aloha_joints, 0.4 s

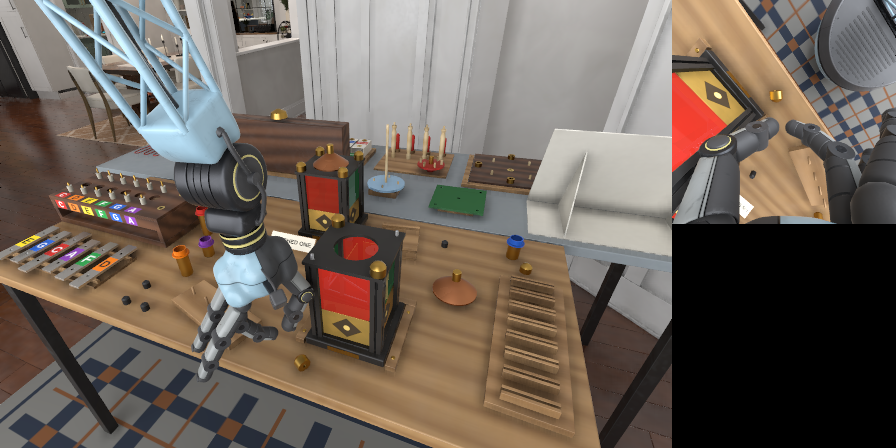R joints 10 19 -7 140 -7 15 -142, 470 -141 90, 7 -10 -99, -67 73 -12, 7, tips 0 -19 174, 30 124 158, 0 12 175, -30 122 160. Torso joints 481. Base. Camera 99 -362 541, 81 25 -53, 27 -96 -4
[0.175, 0.339, -0.119, 2.448, -0.127, 0.267, -2.482, 0.05, 0.000, -0.019, 0.174, 0.030, 0.124, 0.158, 0.000, 0.012, 0.175, -0.030, 0.122, 0.160, 0.481, 0.000, 0.000, 0.000]

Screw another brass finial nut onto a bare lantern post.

[0.309, 0.362, -0.034, 2.443, -0.110, 0.252, -2.619, 0.21, 0.000, -0.029, 0.176, 0.030, 0.125, 0.157, 0.000, 0.027, 0.178, -0.030, 0.125, 0.157, 0.481, 0.000, 0.000, 0.000]
